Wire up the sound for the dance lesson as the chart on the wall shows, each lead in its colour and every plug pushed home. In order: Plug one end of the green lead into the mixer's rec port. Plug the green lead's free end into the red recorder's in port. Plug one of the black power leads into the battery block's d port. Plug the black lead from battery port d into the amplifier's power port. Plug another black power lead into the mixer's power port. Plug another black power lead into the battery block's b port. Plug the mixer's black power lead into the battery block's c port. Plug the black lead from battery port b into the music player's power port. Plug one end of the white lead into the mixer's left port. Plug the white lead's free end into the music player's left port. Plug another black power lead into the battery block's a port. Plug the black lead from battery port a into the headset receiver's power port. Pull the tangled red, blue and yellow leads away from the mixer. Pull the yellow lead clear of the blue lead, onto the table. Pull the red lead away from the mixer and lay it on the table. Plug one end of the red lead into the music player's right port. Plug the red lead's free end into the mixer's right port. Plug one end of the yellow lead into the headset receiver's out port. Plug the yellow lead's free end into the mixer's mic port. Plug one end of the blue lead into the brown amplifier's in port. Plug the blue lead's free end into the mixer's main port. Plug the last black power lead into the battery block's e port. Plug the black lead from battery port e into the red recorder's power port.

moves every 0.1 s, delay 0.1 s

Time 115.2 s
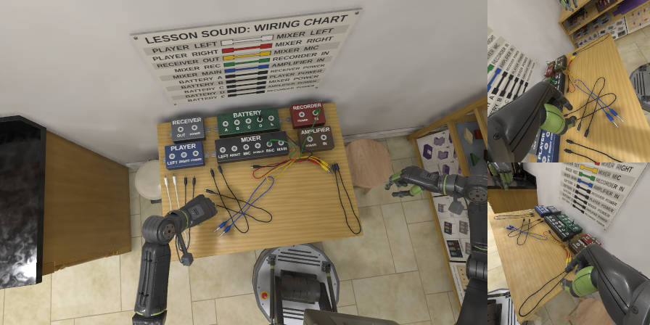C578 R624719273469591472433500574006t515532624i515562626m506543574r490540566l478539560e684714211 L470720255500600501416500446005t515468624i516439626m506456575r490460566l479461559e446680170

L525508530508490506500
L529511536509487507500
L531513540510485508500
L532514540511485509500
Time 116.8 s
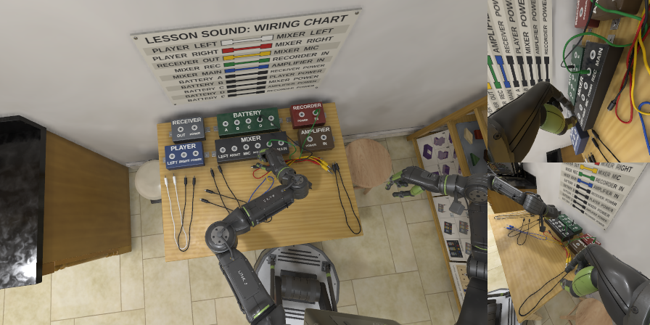C578 R624719273469591472433500574006t515532624i515562626m506543574r490540566l478539560e684714211 L515752307428569506494503400005t515468624i516439626m506456574r490460566l479461559e486707236

L510519499501494506500
L505516498500497503500
L503512499500498501500
L501506499
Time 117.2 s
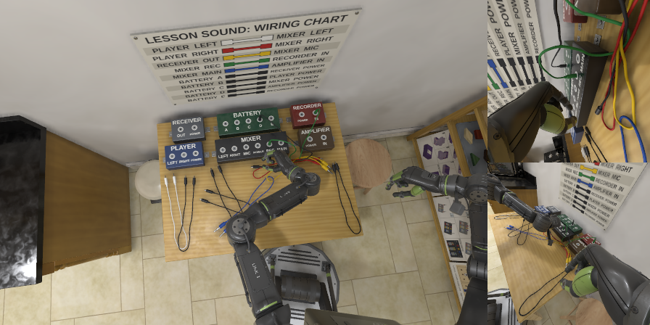C578 R624719273469591472433500574006t515532624i515562626m506543574r490540566l478539560e684714211 L520761306421562499504503400005t515468624i516439626m506456575r490460566l479461559e498713239

hold
L499499499
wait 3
L500500499
L501502498500501500500
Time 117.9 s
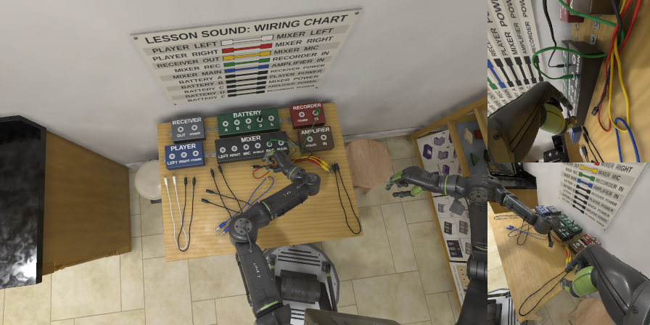C578 R624719273469591472433500574006t515532624i515562626m506543574r490540566l478539560e684714211 L520763306421562498505503400005t515468624i516439626m506456574r490460566l479461559e499714239

L501504498
L501505498500501500500
L501505498
L501504498500501500500
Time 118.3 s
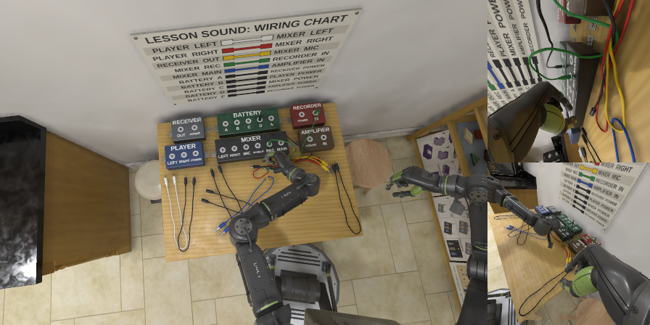C578 R624719273469591472433500574006t515532624i515562626m506543574r490540566l478539560e684714211 L521765306421562499504503400005t515468624i516439626m506456575r490460566l479461559e499715239

L501504498
L501504498500501500500
L500505498
L500505499
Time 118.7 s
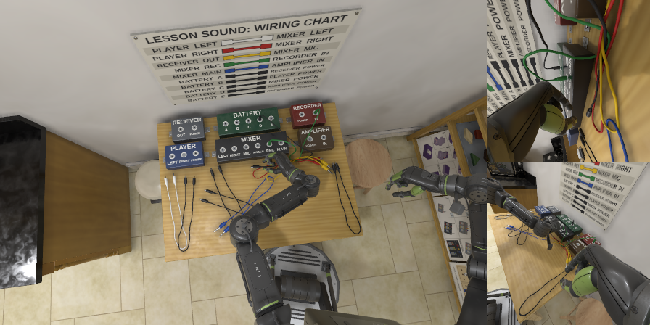C578 R624719273469591472433500574006t515532624i515562626m506543574r490540566l478539560e684714211 L521768306421562500503503400005t515468624i516439626m506456575r490460566l479461559e499717239

L500504499501501500500
L501504499
L500505498500501500500
L500505498
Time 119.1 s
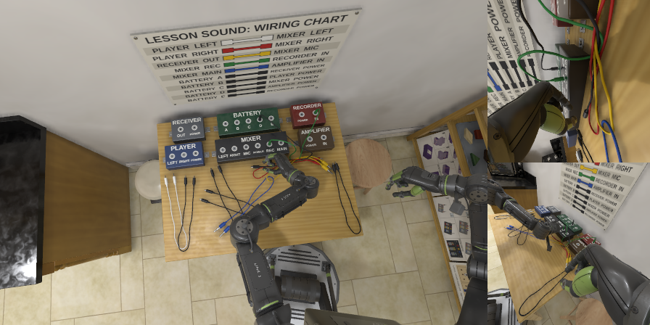C578 R624719273469591472433500574006t515532624i515562626m506543574r490540566l478539560e684714211 L521770306421561501502504400005t515468624i516439626m506456575r490460566l479461559e500718238

L499504499
L500504499
L500505499500501500500
L500505499
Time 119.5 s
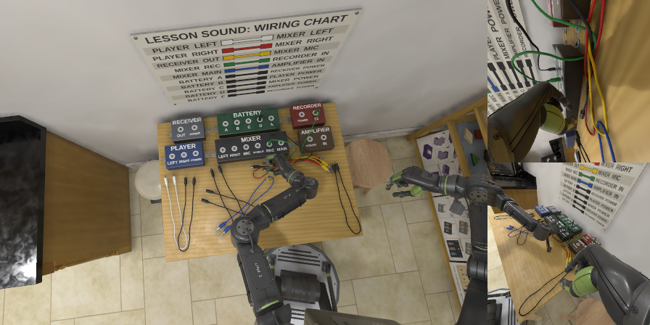C578 R624719273469591472433500574006t515532624i515562626m506543574r490540566l478539560e684714211 L521772306421561501501503400005t515468624i516439626m506456575r490460566l479461559e500719238

L500504499
L500504499
L499505499500501500500
L499505499
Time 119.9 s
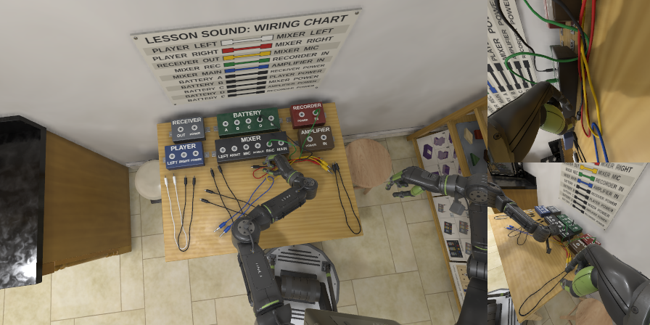C578 R624719273469591472433500574006t515532624i515562626m506543574r490540566l478539560e684714211 L522775306421561502500503400005t515468624i516439626m506456575r490460566l479461559e501720238

L499504499
L500504498
L500505498e504500501
L500505499
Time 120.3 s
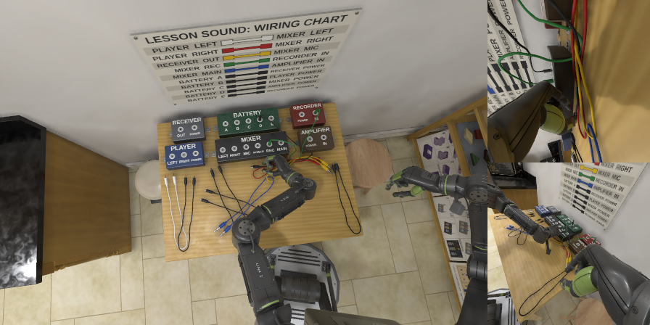C578 R624719273469591472433500574006t515532624i515562626m506543574r490540566l478539560e684714211 L521777306421561502500503400005t515468624i516439626m506456575r490460566l479461559e501721237

L500504500
L500504499
hold
hold
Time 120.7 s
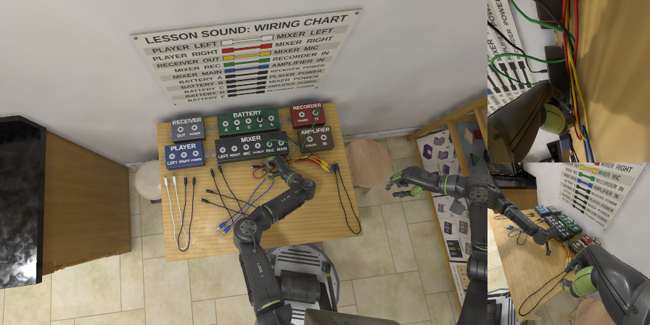C578 R624719273469591472433500574006t515532624i515562626m506543574r490540566l478539560e684714211 L521780306421561502500503400005t515468624i516439626m506456575r490460566l479461559e502721237

L500499499
L500500499
L500502499
L499503499t501501500
L500499499i500499500
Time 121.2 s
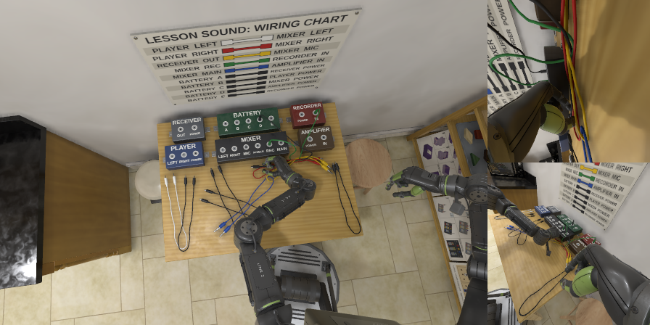C578 R624719273469591472433500574006t515532624i515562626m506543574r490540566l478539560e684714211 L522780306421561502500504400005t514468624i515439626m506456574r490460566l479461559e503722237

hold
Lt502501501
hold
Li500499500
Lt502500500
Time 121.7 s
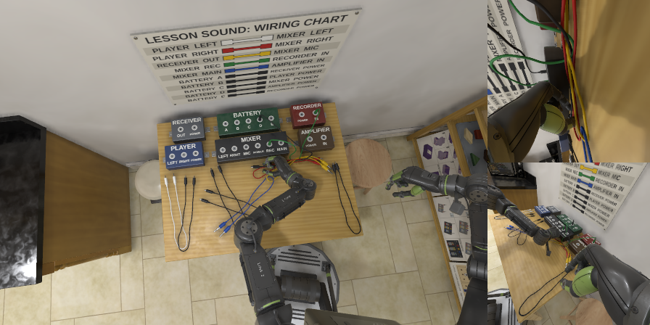C578 R624719273469591472433500574006t515532624i515562626m506543574r490540566l478539560e684714211 L522780306421561502499503400006t514468625i516439626m506456575r490460566l479461559e503722237

L498499499
hold
L498498499
L498498499t502500500
L497499500
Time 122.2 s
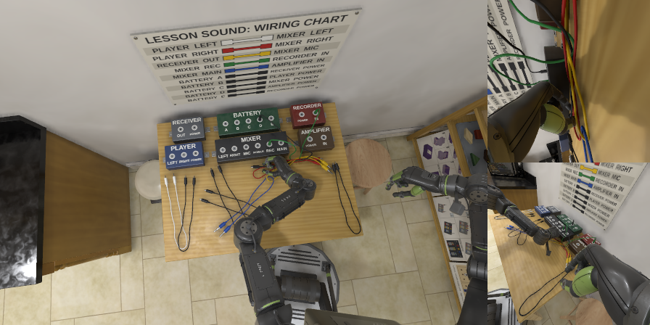C578 R624719273469591472433500574006t515532624i515562626m506543574r490540566l478539560e684714211 L521780306421561502500503400006t515468624i516438626m506456575r490460566l479461559e502722237

L498500500
L499501499
hold
L499501499
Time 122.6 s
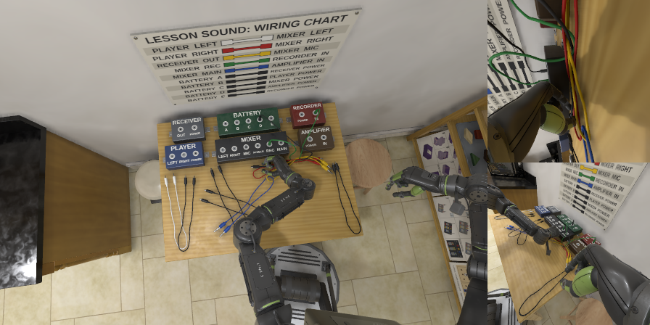C578 R624719273469591472433500574006t515532624i515562626m506543574r490540566l478539560e684714211 L521780306421561502500503400006t515468624i516438626m506456575r490460566l479461559e502722237

Lt501495500i500505500
Lt501495500
Lt501495500i501506500
Lt501495500i501507500
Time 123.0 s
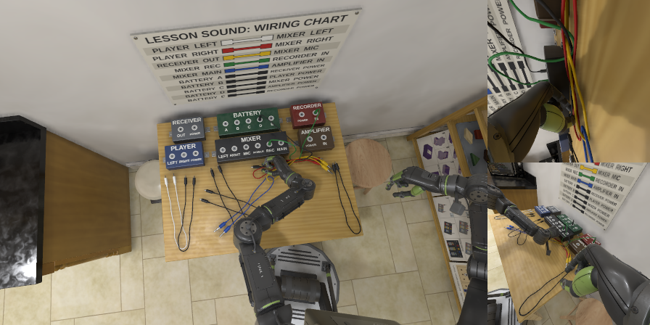C578 R624719273469591472433500574006t515532624i515562626m506543574r490540566l478539560e684714211 L521780306421561502500503400001t514465624i516441626m506456575r490460566l479461559e502722237

Lt501495500i501507499
Lt500495500i501509498
Lt500495500i501509498
Lt500494500
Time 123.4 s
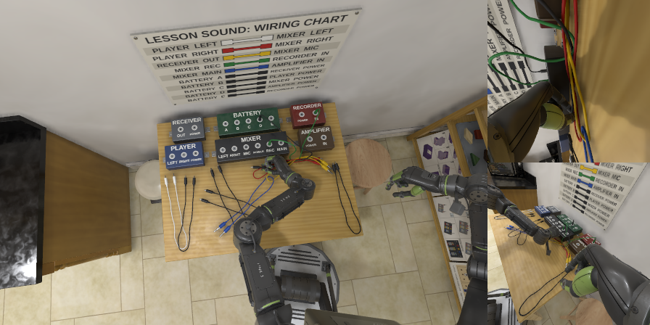C578 R624719273469591472433500574006t515532624i515562626m506543574r490540566l478539560e684714211 L521780306421561503499504400000t515461625i516445627m506456575r490460566l479461559e502722237

Li501505499
Lt501492497i502510497m500500499r500500499l500500499
Lt502487495i503516495m500500497r500500497l500500497
Lt502485494i503520493
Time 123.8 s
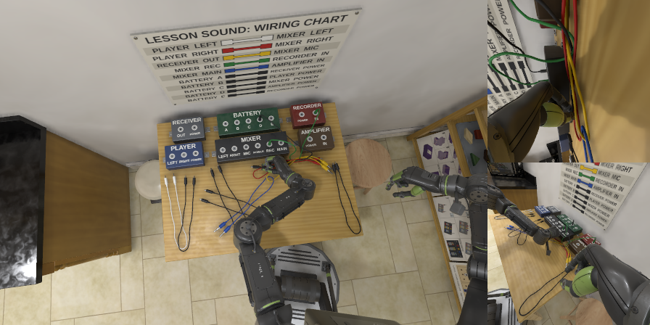C578 R624719273469591472433500574006t515532624i515562626m506543574r490540566l478539560e684714211 L521780306421561503499503400000t515459625i516444627m506456574r490460566l479461559e502722237

Lm500500497r500500497l501500497
Lm500500497r500500497
Lm500500497r500500497l501499498
Lm500500497r500500497l500499498
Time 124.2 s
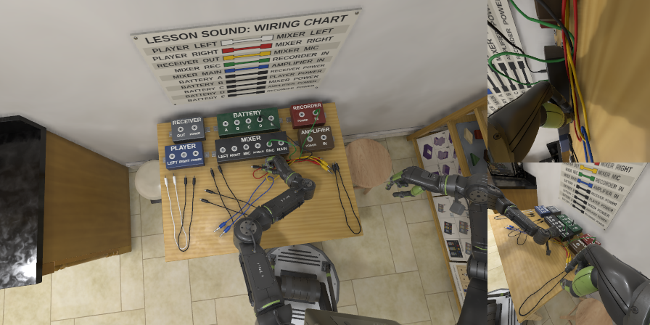C578 R624719273469591472433500574006t515532624i515562626m506543574r490540566l478539560e684714211 L521780306421561503499503400000t514460625i516446626m506456570r490460562l479461555e502722237

Lm500500497r500500497l500500498
R499498500 L499499498t502482494i503519493m500500497l500500498
R498497503502500500500 L499496498m500500497r500499498l500499498
R497497507503501500500 L500494498500500499500m500500497
R497499511504501501500 L502494498t497482493r500499499l500499499
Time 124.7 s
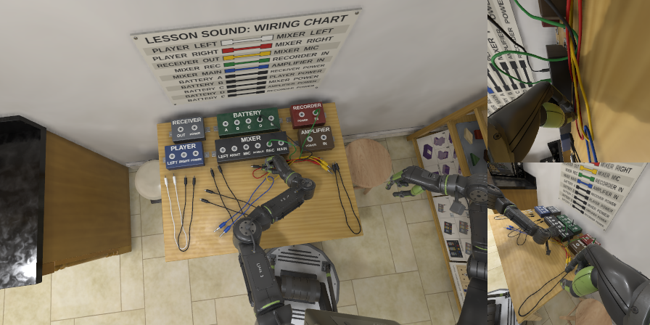C578 R624719274469591473433499574006t515532624i515562626m506543574r490540566l478539560e684713211 L520778306421561503500504400000t520461626i523447626m506456565r490460558l479460552e501721237

R497501513505501501500 L502488499499500498500i494517493m500499498r499499499l500499499
R497503514507501501500 L502479501500500497500t495483494i493515494
R496504516508501501500 L504471502500500496500t494487496i492510496r500499499
R495506519508501501500 L507464504500500493500t495489497i494509497m500500501r500498499
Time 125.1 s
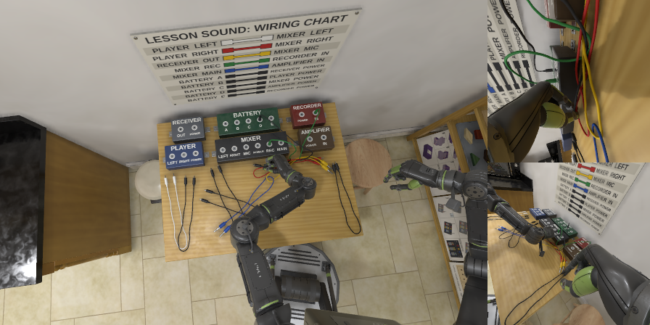C578 R623720280467592480434493575006t515532624i515562626m506543574r490540566l478539560e682714213 L521774306423563502500503400000t521461626i524448626m506455563r490459557l478458551e499719237

R494507521509502502500 L511460506499500488500r500499500l500500501e493481506
R494509523510502502500 L514457510499500484500m500501502r500499501e493479506
R494509524510502501500 L518456512499501480500r500500501e495482505
R494510523510502501500 L520459513499501478500l501501501e497485504
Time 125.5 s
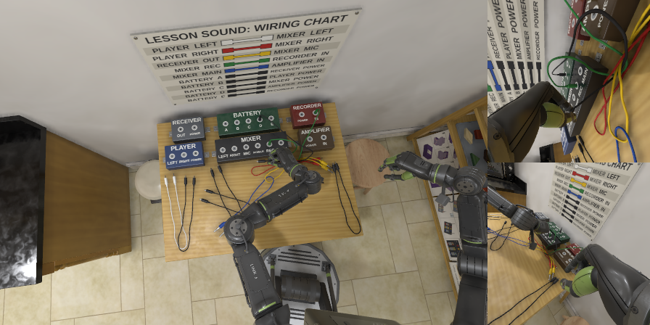C578 R621723290464593493436481574006t515532624i515562626m506543574r490540566l478539560e678717214 L527758310434576502500503400000t515460626i517446626m506455564r490458557l478458552e496711239

R494510523510502502500 L521463514499501477500e500487504
R495511523510502502500 L521468515499500476500e502490504
R494511523510502502500 L522472515499500475500
R495512523510502501500 L523476515499501474500
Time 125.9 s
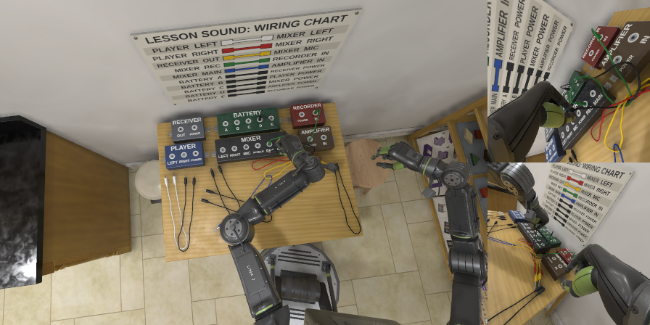C578 R618728302462592507438469572006t515532624i515562626m506543574r490540566l478539560e673719216 L537743316464593502499502400000t515460626i517446626m506456565r490458558l479459553e495705241

R495511523510502501500 L523480516500501474500
R494511523510502502500 L523485516499501474500
R494513523510502502500 L523489516499501473500t500489496i501512496
R494514523510502502500 L523495516499501473500t500488496i501514496
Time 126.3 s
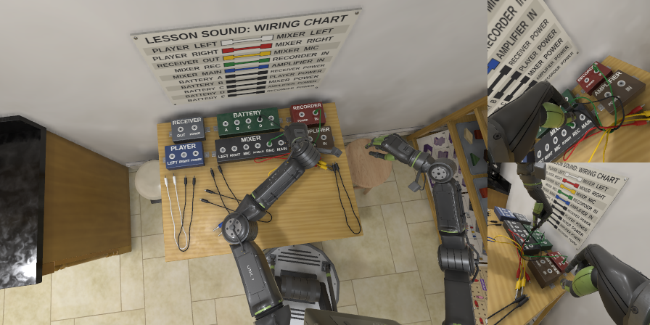C578 R616733313460589521441457568006t515532624i515562626m506543574r490540566l478539560e667722218 L548734323503600501498501400000t516460626i517446626m506456565r490458558l479459553e497705242

R495514522510502502500 L524502515499501473500t501486495i502515495m500499499l500499499
R495513520509502501500 L524510515499500473500t501485494i503516494r500499499
R495513518508501501500 L522519514499500476500t501484494i503518493
R496513516507501501500 L518528510499500481500t501482493i503519492m500500499l500500499
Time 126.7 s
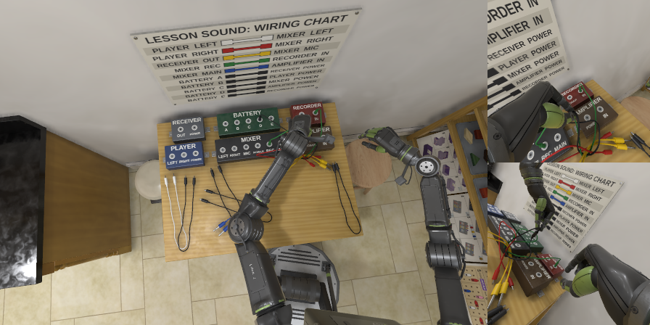C578 R613740324459584534443447563006t515532624i515562626m506543574r490540566l478539560e659724221 L560735331542591498497500400000t515460625i517446626m506455564r490458557l478458552e502711242

R497513513506502501500 L512531506500500487500r499500499
R498511510505501501500 L507528503500500492500
R498510507504501500500 L504522500500500496500i503519493
R498509504503501500500 L502517499
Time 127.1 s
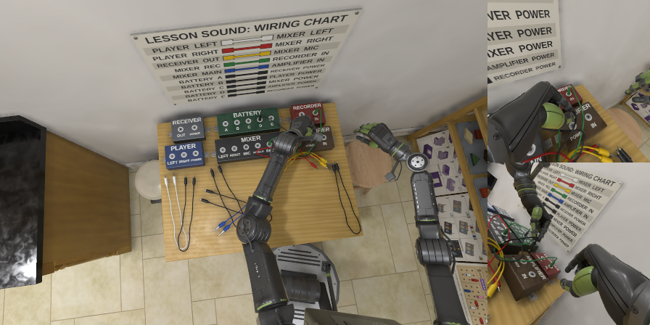C578 R612746331457580542445440558006t515532624i515562626m506543574r490540566l478539560e651724224 L567747335561580497496499400000t515460625i517446626m506455563r490457556l478458551e508718241

R499507501 L501512498501500500500t500486495i501515494
R500503500 L500505498t499490497i499510497
Lm500500501r500500501l501500501
hold
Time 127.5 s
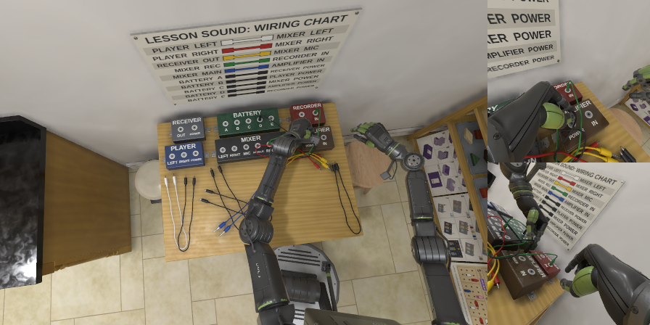C578 R611749333458579545446439557006t515532624i515562626m506543574r490540566l478539560e648723225 L567753335562579497496500400000t515460625i516446626m506455563r489457556l478458551e509720240

hold
Lm500500501
Lr500500501l500501501
R500498496 L501498498
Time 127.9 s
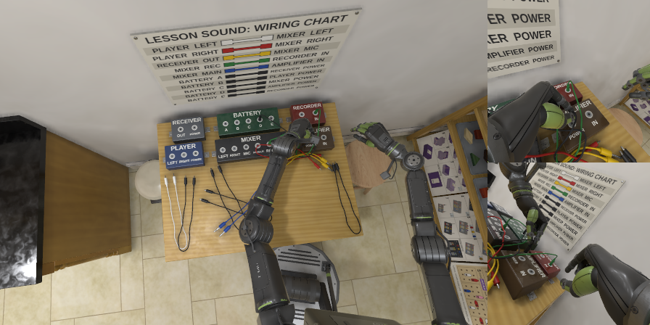C578 R611749333458579545446439557006t515532624i515562626m506543574r490540566l478539560e648723225 L567753335562579497496500400000t515461625i516446626m506455564r490457557l479458552e509720240

hold
L501498497
hold
hold
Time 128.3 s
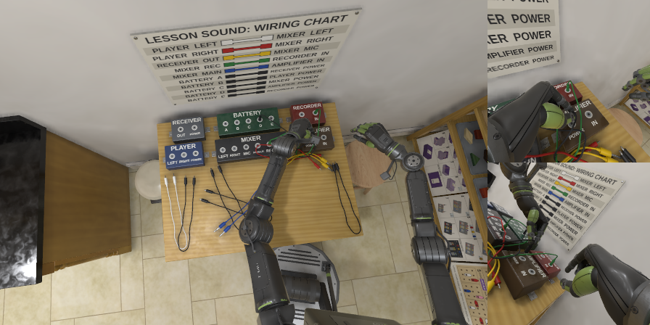C578 R611749333458579544446439557006t515532624i515562626m506543574r490540566l478539560e648723224 L567753335561579498496500400000t515461625i516446626m506455565r490457558l478459553e509720240

hold
hold
R495498494500505500500 L501499498
R489498491500510500500 L503500498
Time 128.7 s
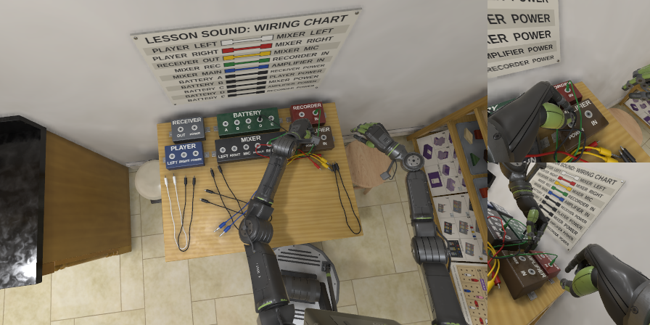C578 R611749333458579544446439557006t515532624i515562626m506543574r490540566l478539560e648723225 L567753335561579497496500400000t515461625i516446626m506455565r490457558l478459553e509720240

R485499488500513500500 L503500497
R483497488501514500500 L502500497
R481498487501514501500e504514488 L502500498
R480497488500513501500e494514489 L502500498
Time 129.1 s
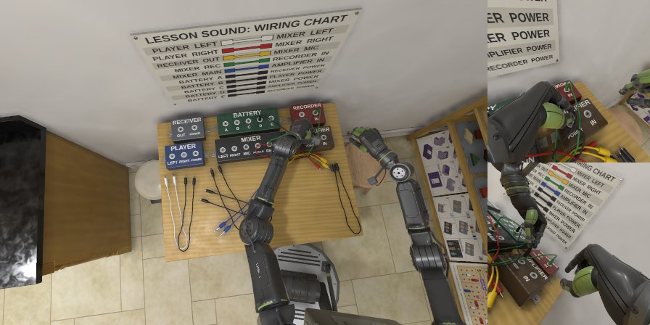C578 R605749329467579551456439566006t515532624i515562626m506543574r490540566l478539560e652733217 L568754335561579498496500400000t515461625i516446626m506455565r490457558l478459553e509721240

R481498489500513501500e477520488 L502499498e501497502
R483498490500514501500e464523486 L502499498
R485499490500513500500e459520485 L501499498
R487499490500512499500e462514487 L502500497
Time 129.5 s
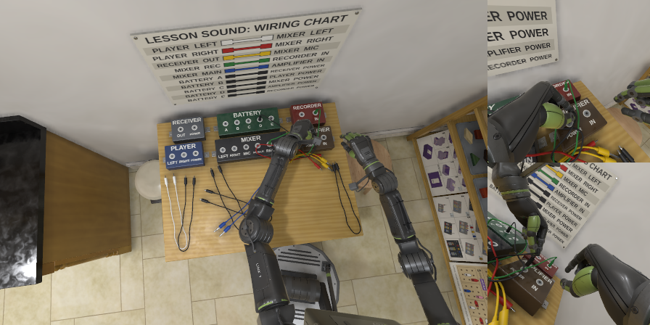C578 R597749325477579557471438573006t515532624i515562626m506543574r490540566l478539560e644741211 L569754334561579497496500400000t515461625i516446626m506455565r490457558l478459553e509720240

R492500494500509499500e477507493
Re491502499
R502500499
hold
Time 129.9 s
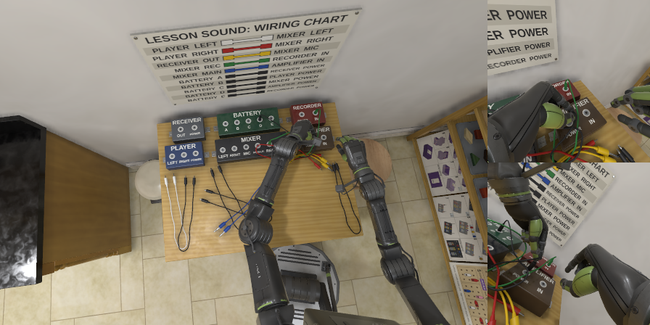C578 R594749323485579560480438576006t515532624i515562626m506543574r490540566l478539560e633746207 L569755334562579497496500400000t515461625i516446626m506455565r490457558l478459553e509721240

L501498499
hold
hold
R500499499
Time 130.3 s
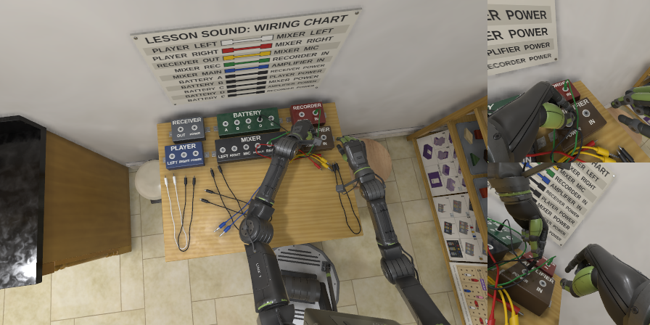C578 R594749323485579559480439576006t515532624i515562626m506543574r490540566l478539560e633746207 L569755334561579497496500400000t515461625i516446626m506455565r490457558l478459553e509721240

hold
hold
L501500498
L501501499
L501502499
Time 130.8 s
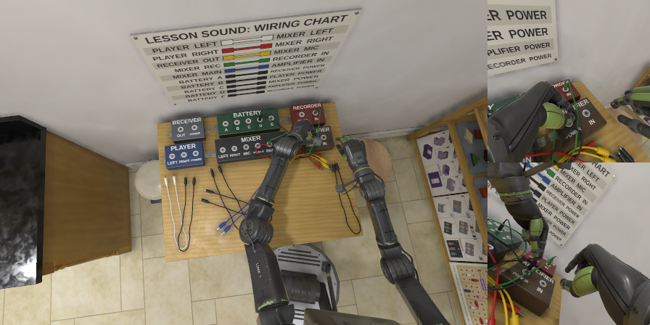C578 R594749323485579559480439576006t515532624i515562626m506543574r490540566l478539560e633746207 L569755334561579498496500400000t515461625i516446626m506455565r490457558l478459553e509721240

L501501499
L501502498
L500503498
L498503499
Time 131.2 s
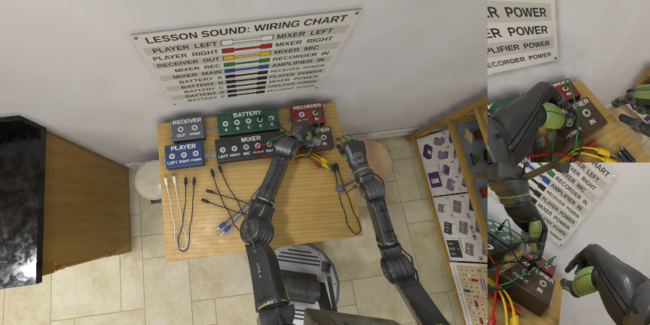C578 R594749323485579559480439576006t515532624i515562626m506543574r490540566l478539560e633746207 L569756334562579498496500400000t515461625i516446626m506455565r490457558l478459553e510721240

L496503500
L497502500500500500500t501489497i502512496
Lt501488496i502514495r500500499l501499499
Lt501486496i503515495m500500499
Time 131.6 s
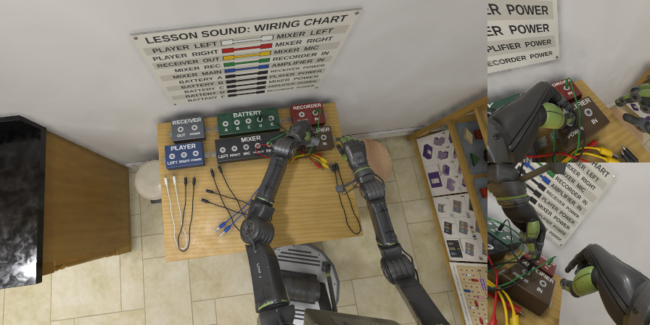C578 R594749323485579560480439576006t515532624i515562626m506543574r490540566l478539560e633746207 L568757335562579498496500400000t515460625i516446626m506455565r490457558l478459553e510721240

Lt501485495i503517494r500500498l500499499
Lt501484494i503518493
Lt501482493i503519493m500500499l500500499
Lr500499499
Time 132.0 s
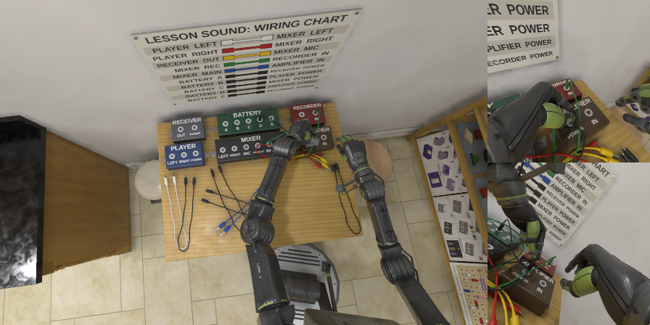C578 R594749323485579559480439576006t515532624i515562626m506543574r490540566l478539560e633746207 L568757335562578498496500400000t515460625i516446626m506455564r490457557l478458552e510721240

hold
hold
hold
L501503498
L500506498
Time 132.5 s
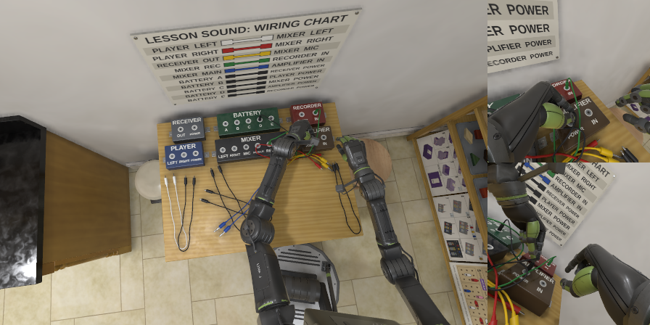C578 R594749323485579559480439576006t515532624i515562626m506543574r490540566l478539560e633746207 L568757335562578498496500400000t515461625i516447626m506455563r490457556l478458551e510721240

L500507498
L500508497
R501499500
Lt501483494i503517494
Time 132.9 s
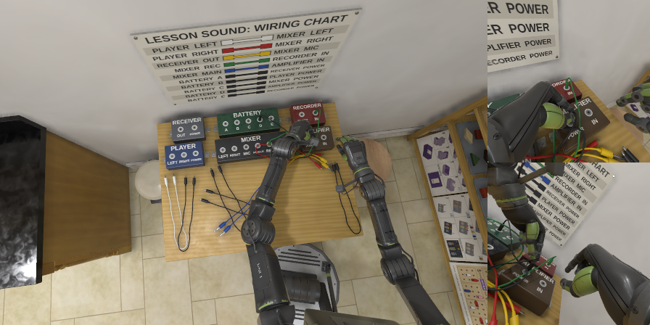C578 R594749323485579560480439576006t515532624i515562626m506543574r490540566l478539560e633746207 L568758335562578498496501400000t515461625i516447626m506455563r490457556l478458551e511721240

Lt501489497i502511497m500500501r500501501l501500501
Lt500487496i501512496m500501502r500501502l501501502
Lt500486495i501513495
Lt500489496i501512496m500500502r500501502l500501502
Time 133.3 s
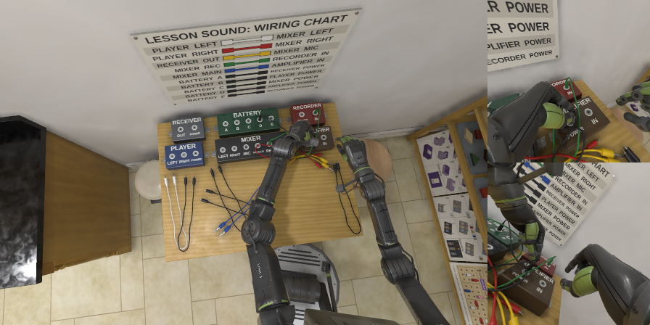C578 R594749323485579560480439576006t515532624i515562626m506543574r490540566l478539560e633745208 L568758335562578498496501400000t516461625i517446626m506455564r490458557l479459552e511722240

L499506498m500500502
L499508498t500489497m500500502r500501502
L498510497l501500501
L498511497m500500501
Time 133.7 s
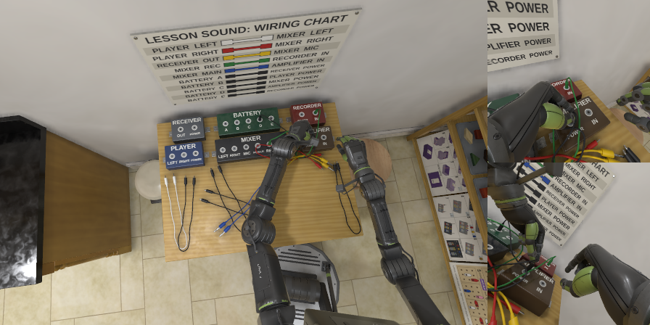C578 R594749323485579560480439576006t515532624i515562626m506543574r490540566l478539560e633745208 L568758335563578498496501400000t515461625i517447626m506456567r490459559l478460554e511722240

L497513497m500500501
L498514497
L499515497
L499517496
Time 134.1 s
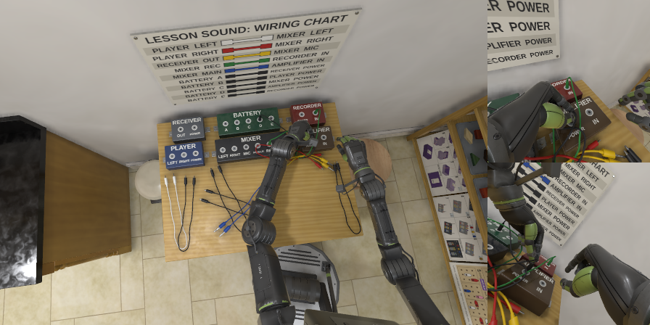C578 R594749323485579560480439576006t515532624i515562626m506543574r490540566l478539560e633745208 L568759335563578499496501400000t516461625i517447626m506456568r490459560l479460554e512722240

L500514496
L499514496
hold
hold
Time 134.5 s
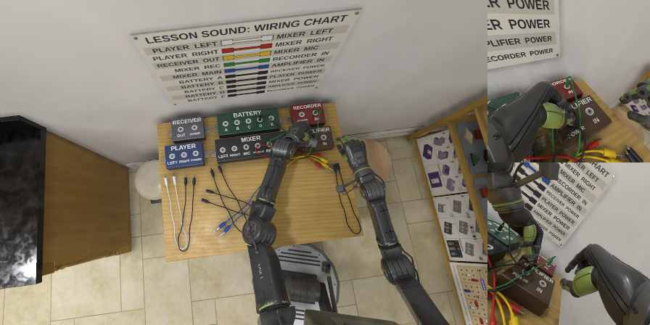C578 R594749323485579560480438576006t515532624i515562626m506543574r490540566l478539560e633745208 L568760335563578499497501400000t516462626i517448626m506456568r490459560l479460554e512722239

R501495499 L499509497
R502490497499499501500e510496503 L499504496t500488496i501509497l500500501
R504488495498498501500e520493506 L499502496t500493497i500504498m500500502r500500502l500500502
R505487493497497501500e525492507 L500501497t500503499i499494500m500501504r500500503
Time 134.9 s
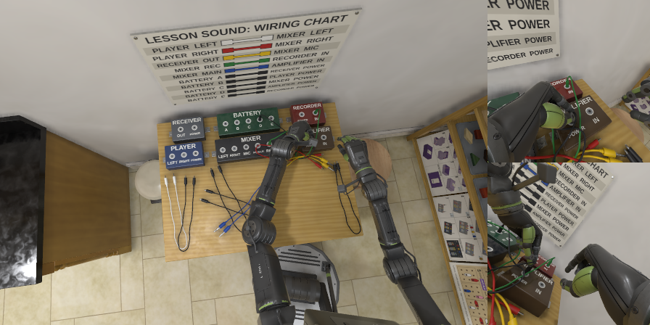C578 R594747322484579559480439577006t515532624i515562626m506543574r490540566l478539560e635745208 L568760335563578498496500400000t516462626i517449626m506456568r490459560l479460555e512722240

R506487490496496501500e528491507 L500500497t499508499i498487500m500500506r500500504
R508486487495495501500e531488507 L499499496t499508499i498483500r500500502l500500502
R510486485494495502500e533485506 L496494497t499508499i499487498r500500502
R511486484493494502500 L493489498t499507499i499495499m500500501l500500502
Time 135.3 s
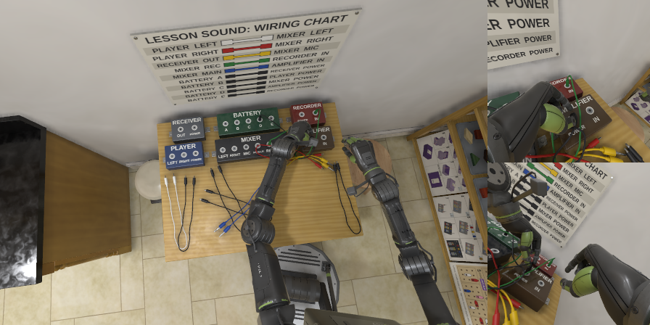C578 R597742318479583552476444579006t515532624i515562626m506543574r490540566l478539560e647741211 L567760335562579497496500400007t515468624i515437625m506456574r490459564l478460557e511722239

R512486483492493502500 L490485499t500506499i500499500
R512486482492493502500 L488482498t500499501i500502501r500501501l501501502
R513486481491493502500 L486479495500501501500i500503501
R513486481491492502500 L485479490500503503500i500504500l500501501
